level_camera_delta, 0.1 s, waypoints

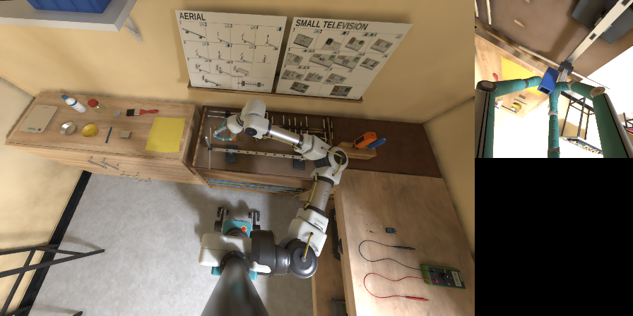R -110 747 414, -61 79 6, -8 1 -100, 12, tips 0 -28 199, 4 2 199, -4 2 199. Base. Camera 934, 0 93 36, 100 0 0

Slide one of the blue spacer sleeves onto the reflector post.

R450433470495500501508t500512497i482490491m518490491 B500500500
